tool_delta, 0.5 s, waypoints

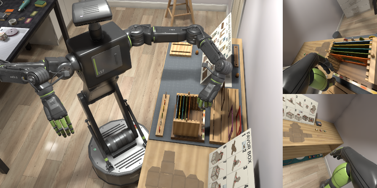R -387 949 721, 0 100 0, 54 0 -84, 96, tips 15 -12 123, 21 106 124, 4 106 125, -13 107 122, -28 104 102. L 246 1146 942, 6 100 -8, 78 0 62, 16, tips 15 -32 125, 24 -62 125, 6 -63 125, -10 -40 66, -21 -40 58. Base. Camera 1332, -5 74 67, 100 7 0

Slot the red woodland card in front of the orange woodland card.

R500500500 L450536505492499413499t500500500i500501500m500500500r500500500l500500500
